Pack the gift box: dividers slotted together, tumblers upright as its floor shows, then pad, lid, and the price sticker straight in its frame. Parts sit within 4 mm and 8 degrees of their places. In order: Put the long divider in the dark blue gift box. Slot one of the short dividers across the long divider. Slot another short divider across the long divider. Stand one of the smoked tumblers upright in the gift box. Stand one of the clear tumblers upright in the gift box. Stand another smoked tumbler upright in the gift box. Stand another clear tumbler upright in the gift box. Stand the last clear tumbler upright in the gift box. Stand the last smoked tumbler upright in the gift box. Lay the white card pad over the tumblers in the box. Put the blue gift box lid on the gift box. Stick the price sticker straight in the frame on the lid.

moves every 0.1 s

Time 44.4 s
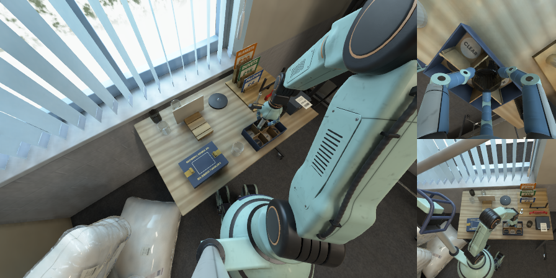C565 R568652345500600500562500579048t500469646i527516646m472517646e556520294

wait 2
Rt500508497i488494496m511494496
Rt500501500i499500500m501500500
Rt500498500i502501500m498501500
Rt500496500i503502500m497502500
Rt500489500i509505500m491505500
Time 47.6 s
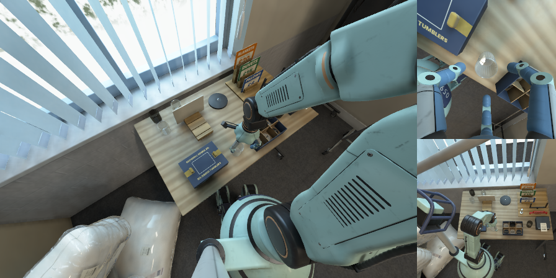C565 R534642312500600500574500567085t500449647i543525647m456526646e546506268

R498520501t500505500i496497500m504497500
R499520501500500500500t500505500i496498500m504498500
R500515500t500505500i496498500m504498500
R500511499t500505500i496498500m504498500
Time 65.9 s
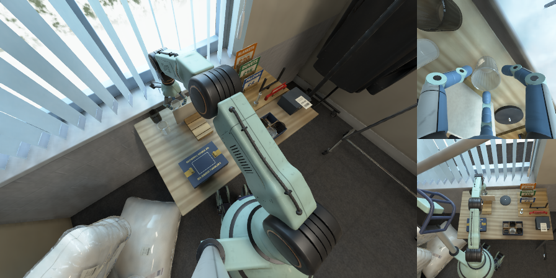C565 R453652377500600500558500582061t500463647i534520647m466519647e501564310

Rt500505500i495497500m504497500
Rt500505500i495497500m504498500
Rt500505500i495497500m504498500
Rt500499500i495497500m504498500
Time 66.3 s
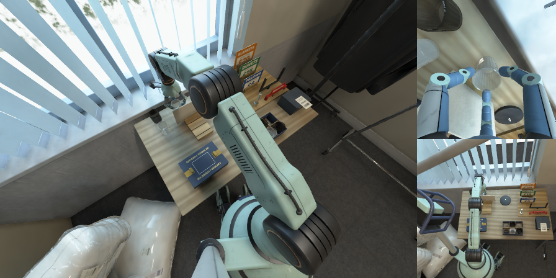C565 R453652377500600500558500582051t500467647i529517647m470517647e501564310

Rt500499500i499500500m504498500
Rt500507498i492496497m507496498
Rt500515496i485491494m515492495
Rt500519493i478488490m521488490
hold
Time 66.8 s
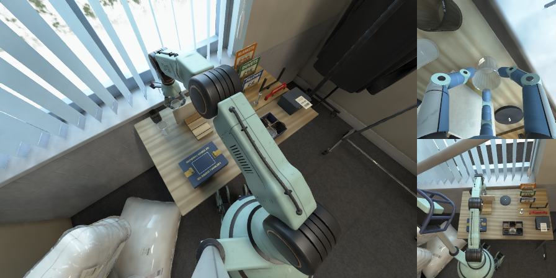C565 R453652377500600500558500582048t500469647i528516646m472516647e501564310

R500498500t500517494
R500488500t500516494i479487491m520488491
R500476500
R500467500
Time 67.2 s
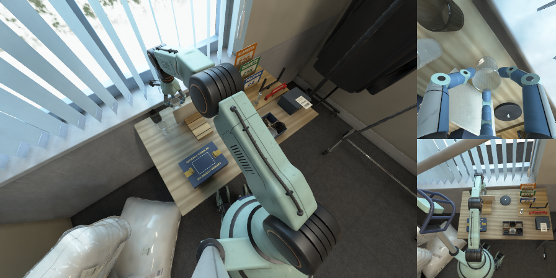C565 R453647377500600500558500582047t500469646i527516646m472516646e502561310

R501464500
R502462500
R505460498
R512459495500502500500
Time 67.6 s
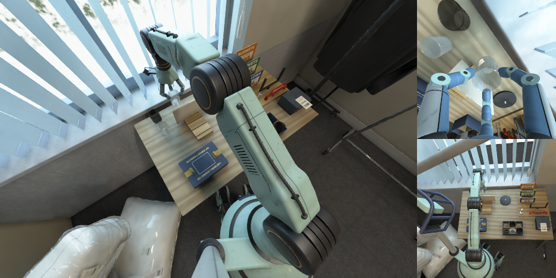C565 R454630376500600500558500582047t500469646i527516646m472516646e504554307

R520461492500504500500
R532467487500505500500
R544475483500507500500
R551485480499508500500
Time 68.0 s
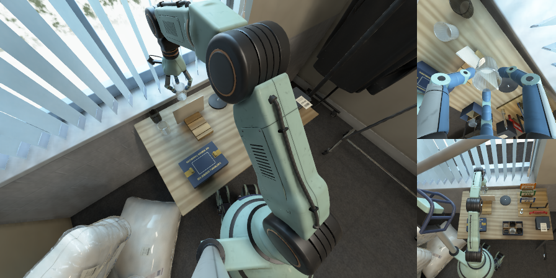C565 R465617372500600500563500578047t500469646i527516646m472516646e515536300

R555493478499509500500
R556497477500509499500
R557498477500510499500
R557499477499510499500i479488491m521489491
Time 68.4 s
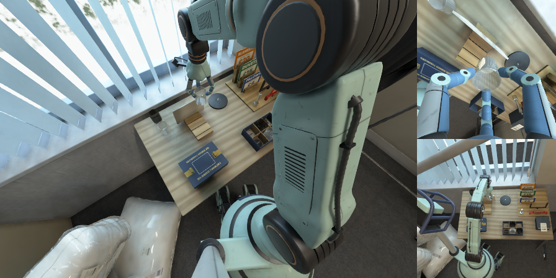C565 R492614361499600501574500567047t500469646i527516646m472516646e529520290

R557500477499509499500
R557501477499509500500
R556501477499509500500
R557502477500509499500
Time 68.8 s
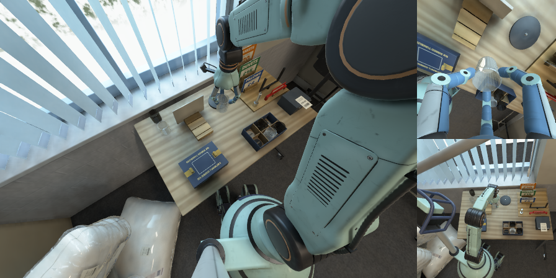C565 R514615352499600500582501557047t500469646i527516646m473516646e541511279

R557503477500509499500
R557504477499510499500
R556506478499509499500
R550512480500508499500
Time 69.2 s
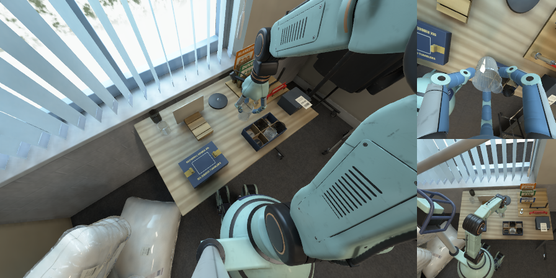C565 R542617341499600500590501544047t500469646i527516646m473516646e548507269

R541520484500507499500i478489491
R526526489499504499500
R514529494499502499500
R506523498
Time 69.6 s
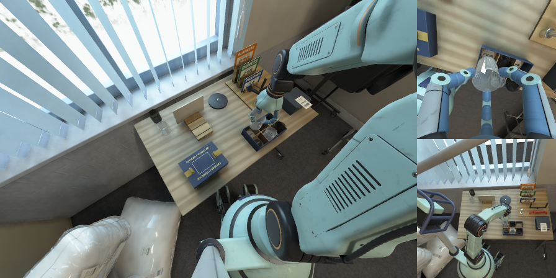C565 R555628336500600500593501537047t500469646i527517646m472516646e550508272

R502514499
R500506499
hold
hold
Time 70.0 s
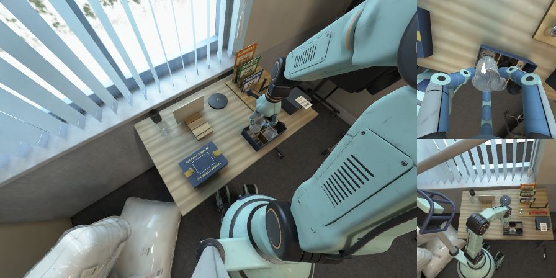C565 R555632335500600499593500537047t500469646i527517646m472516646e550509274

hold
hold
R500507501
R500515501
R499520500
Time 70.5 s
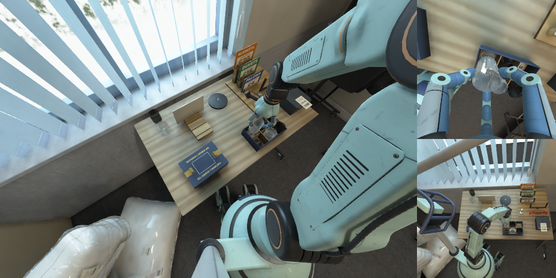C565 R555636336500600499593500537047t500469646i527517646m472516646e551510277

R499522500
R500524500
R500524499
R500522499
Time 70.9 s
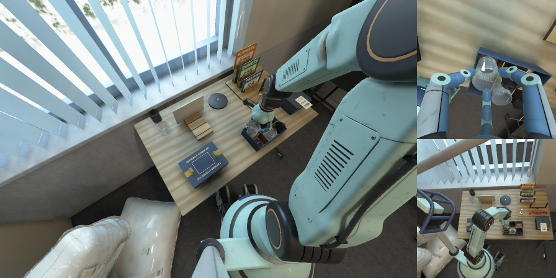C565 R555647336500600499593500537047t500469646i527517646m472516646e551514284

R500517500
R500512500
R500507500
R500503500
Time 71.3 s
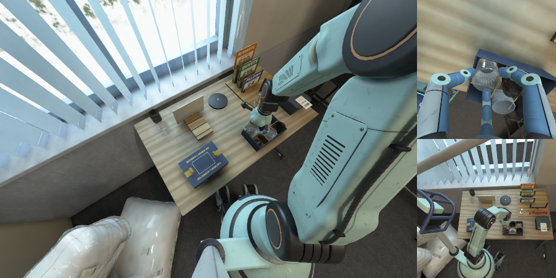C565 R555652336500600499593500537047t500469646i527517646m472516646e551517289

R500501500
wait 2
Rt500512496i483492494m516492494
Rt500504499i494497499m506497499
Rt500499500i501500500m499500500
Rt500497500i503501500m498501500
Rt500495500i504502500m496502500
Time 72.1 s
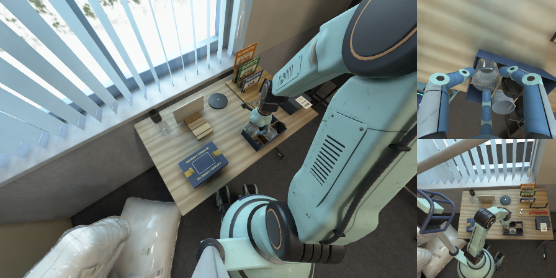C565 R555652336500600500593500537052t500467646i530518647m470517647e551517289

Rt500483500i515508500m485509500
Rt500483500
Rm489506500
Rt500496500
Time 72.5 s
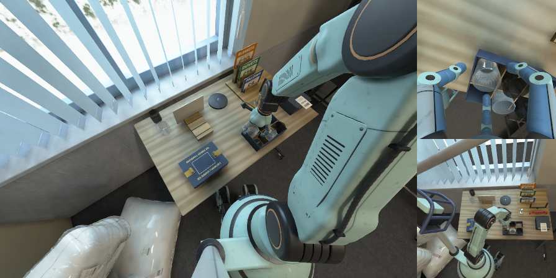C565 R555652336500600499593500537084t500450646i543525647m457525647e551517289

Rt500499500m499500500
R500498500
R500489500
R500478500
R496469500501498501500
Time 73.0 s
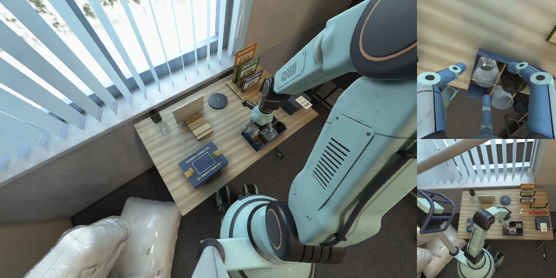C565 R555647336500600500593500537085t500450647i544525647m456525647e551514285

R491463501502495501500
R480464501504490502500
R467469501507484503500
R455479502510478503500
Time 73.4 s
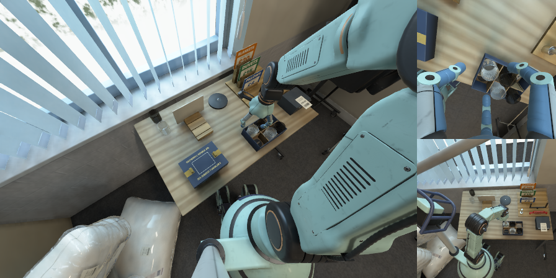C565 R546631336497600507586499551085t500450647i544525647m456525647e549508271

R448490502511474503500
R443495502511471502500
R442498503511471500500
R441499503510471498500
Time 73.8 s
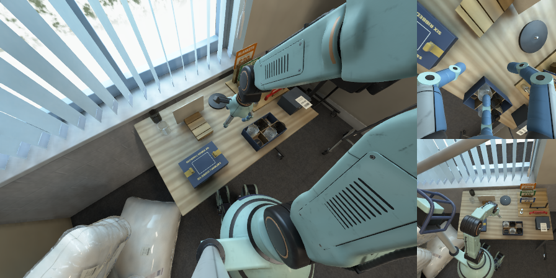C565 R522628338490597520559489580085t500450647i544525647m456525647e545506267

R440500503508471497500
R440501504506471496500
R440502504505471495500
R439502504503471494500
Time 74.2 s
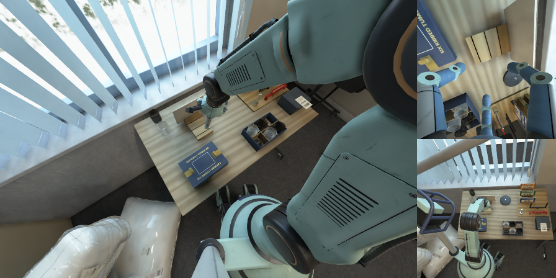C565 R495628339487596525518477596085t500450647i544525647m456525647e538508271

R440502504501471493500
R440503504499470492500
R440503504497471491500
R440504505494471491500
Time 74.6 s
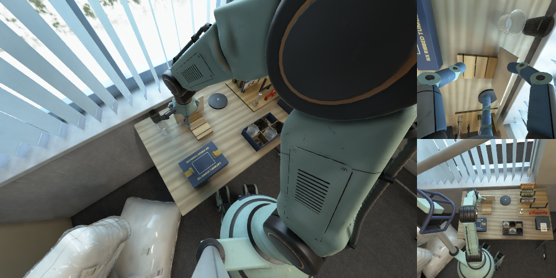C565 R469629341491598519472479594085t500450647i544525647m456525647e524516280

R440505505492471492500
R445508505492473493500
R449512504492475494500
R462520503493482496500
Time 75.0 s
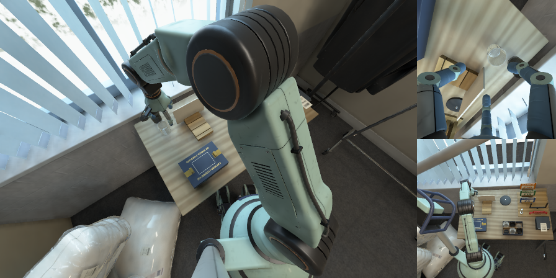C565 R445632342498600504435496576085t500450647i544525647m456525647e505532289

R478526502496489498500
R491521501499495500500
R498513500
R500506500
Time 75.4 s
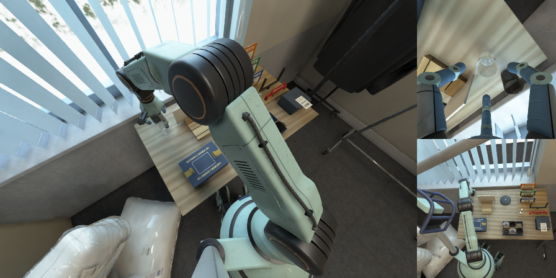C565 R439641342500600500427500569085t500450647i544525647m456525647e499540293

hold
hold
hold
hold
R500508500t500505500i496498500m504498500
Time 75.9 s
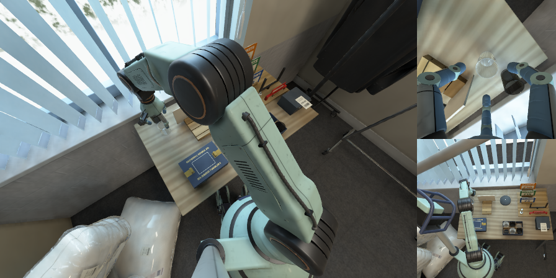C565 R439642343500600500428500569085t500450647i544525647m456525647e499540293

R500517500499500500500
R500521501t500505500i496498500m504498500
R499521501t500505500i496497500m504498500
R499516500t500505500i496497500m504497500
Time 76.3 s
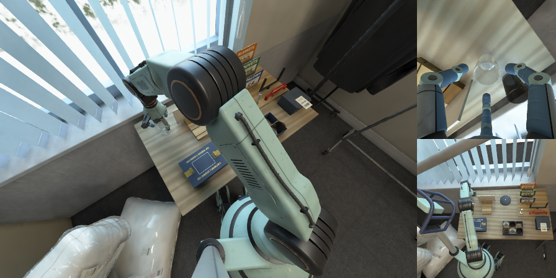C565 R439650343500600499428501569075t500455647i540523647m460523647e497544295

R500511499t500505500i496497500m504497500
Rt500505500i495498500m504497500
Rt500505500i495498500m505498500
R500500500t500505500i495498500m505498500
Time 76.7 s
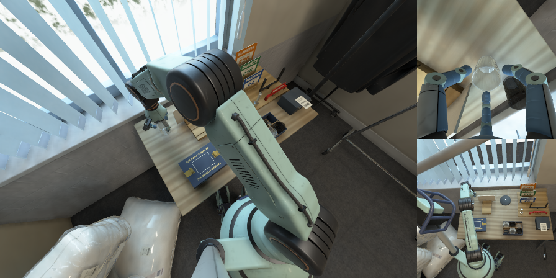C565 R439653343500600500428500569063t500462647i535520647m465520647e496546295

Rt500505500i495497500m505498500
Rt500505500i495497500m505497500
Rt500505500i495497500m505497500
Rt500499500i500499500m505497500
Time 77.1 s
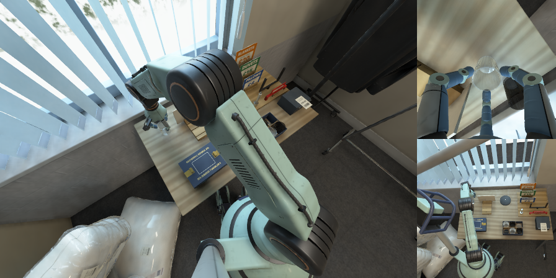C565 R439653343500600500428500569053t500466647i530518647m471517647e496546295

Rt500499500m505497500
Rt500502499i498498499m501499499
Rt500510498i489494497m507496497
Rt500516495i481490493m515491493
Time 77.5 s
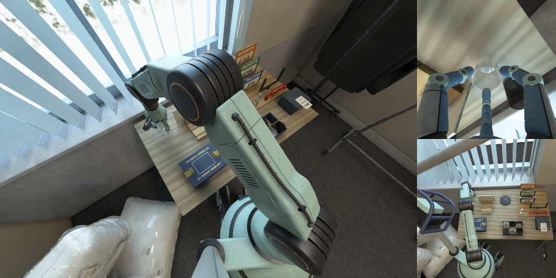C565 R439653343500600500428500569051t500466647i530518647m473516647e496546295

Rt500519494i477486491m520488491
R500498500
R500488500i479485491
R500476500
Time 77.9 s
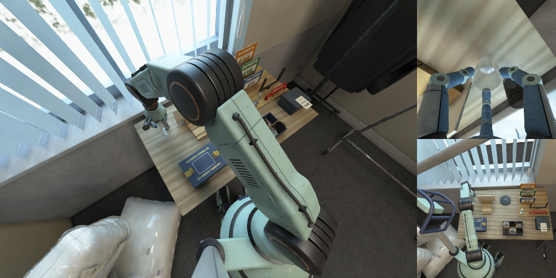C565 R439651343500600500428500569048t500468646i528518647m474515646e497545295

R500468500
R501464501
R503462501
R508460501500502500500
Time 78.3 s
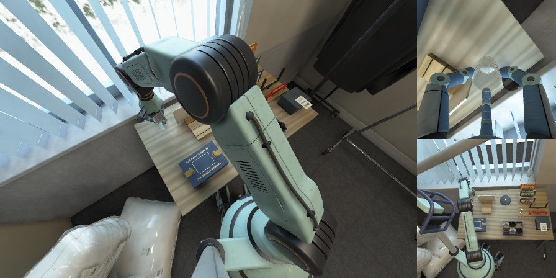C565 R440635343500600500428500569048t500468647i528518647m474515646e500538292

R517462501500504500500
R528465502500506500500
R540471504500508500500
R550480504500510500500
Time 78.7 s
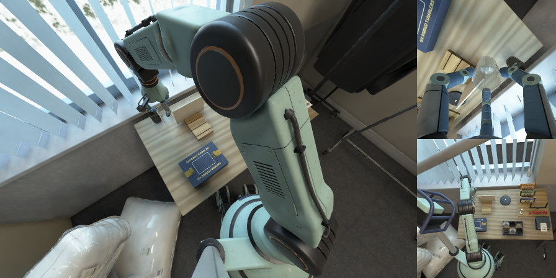C565 R449622343499600500433499574048t500468647i528518647m474515646e510527288

R557489504499511499500t500518494i480484491
R559495505499512499500
R560498505500513499500
R560498504500512499500
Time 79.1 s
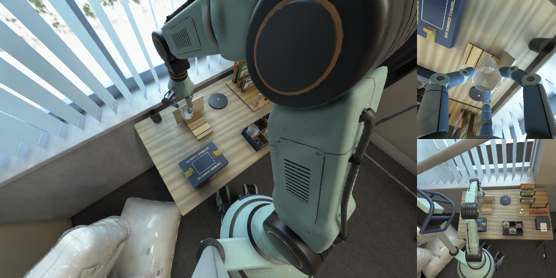C565 R477618346499600500449500586048t500467647i529518647m474515646e525518284

R561499504500512499500
R561500504500512500500
R559500505500512500500
R559500505499512499500
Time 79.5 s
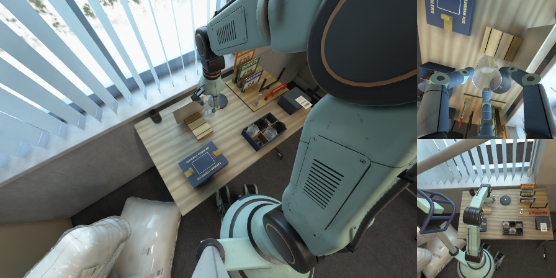C565 R503617348499600500465499594048t500467647i529518647m474515646e537512279

R560501505499513499500
R560501504500513499500
R560502504500512499500
R560502505500512499500
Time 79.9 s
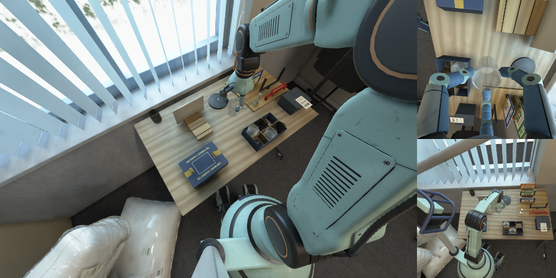C565 R530618349499600500484500599048t500467647i529518647m474515646e545510277

R559503505500512499500
R561504505500512499500
R559504504500512499500
R559505505500512499500
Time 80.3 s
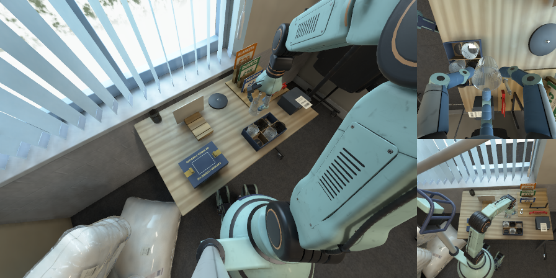C565 R557620351499600500502500600048t500467647i529518647m474515646e551511279

R557508505500512499500
R552512504500511499500
R537519503500508499500i480483491m519489492
R521525502500504499500
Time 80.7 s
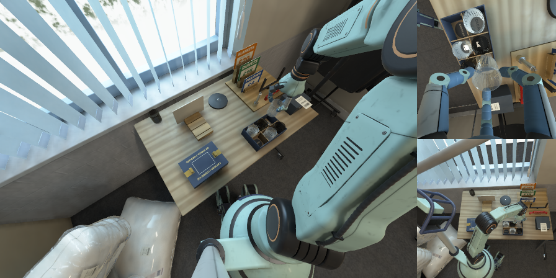C565 R579625353499600500518501598048t500467647i529517647m474515646e558514285

R509522501
R502514500
hold
R499501500
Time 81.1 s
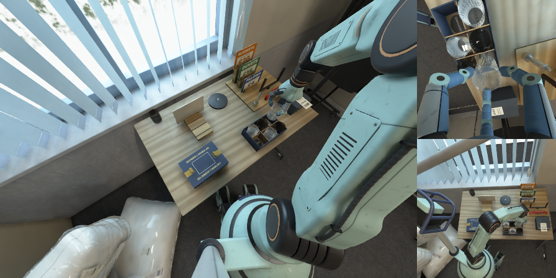C565 R581632353500600500519500598048t500467647i530517647m475515646e560517288

R500500500
Ri479485490m517489492
hold
hold
R500507500
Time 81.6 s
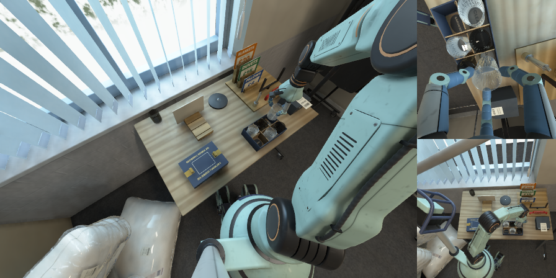C565 R581632353500600500519500598048t500467647i529517647m475515646e560517288

R501515500
R501521500
R501523500
R500524500
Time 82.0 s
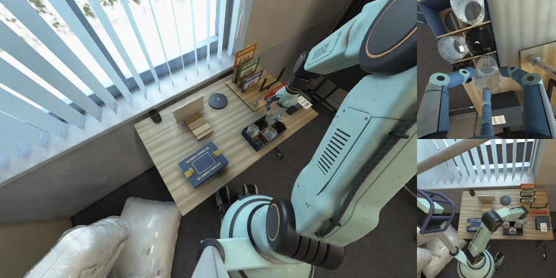C565 R582642353500600499519501598048t500467647i529517647m475515646e561520293

R500523500
R500521500
R500517500
R500512500
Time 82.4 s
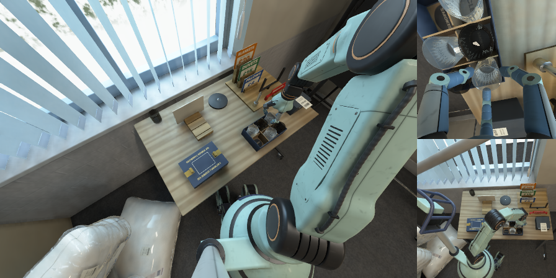C565 R582650353500600500519500598048t500467647i529517647m475515646e563524297

R500508499m516488493
R500504499
R500501500
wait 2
R500501500t500509497i490492496m509494497
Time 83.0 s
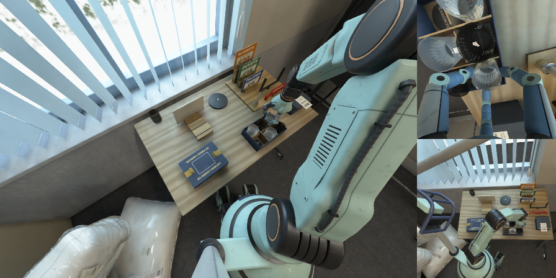C565 R582652353500600500519500598048t500467647i529517646m474514646e563525299

Rt500501500i500500501m501500500
Rt500498500i502501500m498501500
Rt500496500i503502500m496502500
Rt500490500i508504500m489506500
Rt500482500i516509500m482510500
Rt500487500i512506500m486508500
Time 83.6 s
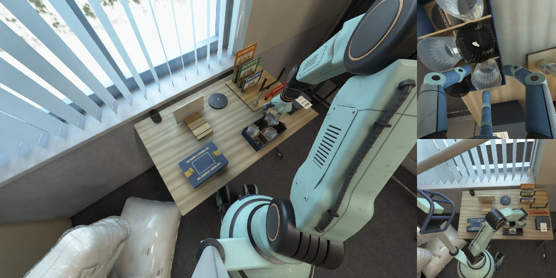C565 R582652353500600500519500598063t500459647i535520647m467518647e563525299

Ri507504500m492505500
Rt500499500
hold
R500493500
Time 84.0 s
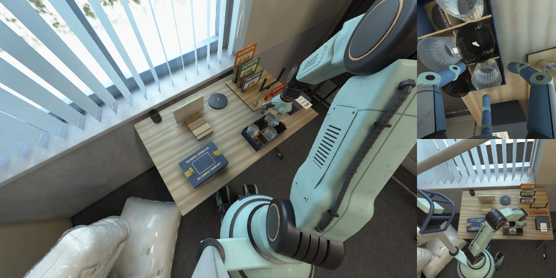C565 R582652353500600500519500598085t500449647i544526647m457525647e563525299

R500482500
R498472500
R494465500501501500500
R485464501503501501500
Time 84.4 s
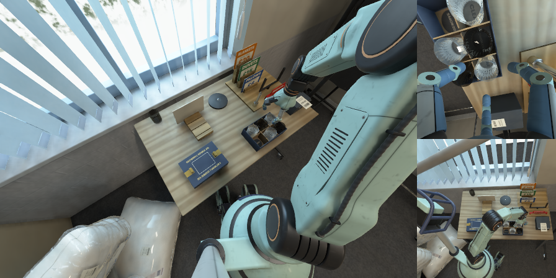C565 R581643353500600500519500598085t500449647i544526647m457525647e561520292

R473466501504500502500
R461474501506500503500
R451484502508501503500
R444493503509501504500
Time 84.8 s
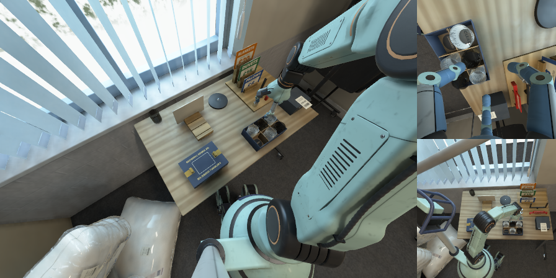C565 R567630354497600508520492598085t500449647i544526647m457525647e554513282

R441497502510500504500
R441498502509500504500
R441499502507501504500
R440499503506501503500
